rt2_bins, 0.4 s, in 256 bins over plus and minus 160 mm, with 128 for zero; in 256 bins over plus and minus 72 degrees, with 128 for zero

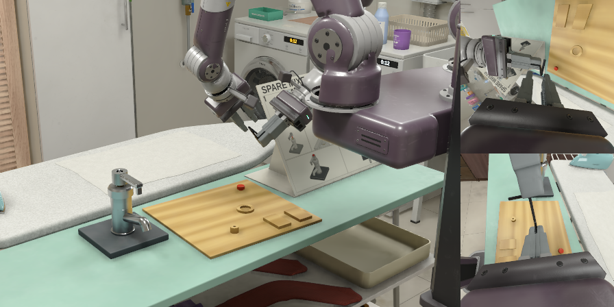R 442 65 1044, 16 76 -63, 97 0 25, 3. L 435 119 1102, 20 -65 -73, 17 76 -63, 21. Base. Camera -834 1079 1621, 76 -55 -35, -58 -81 0

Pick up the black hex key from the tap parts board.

0 128 128 128 128 128 127 255 128 128 127 128 128 128 198 128 128 128
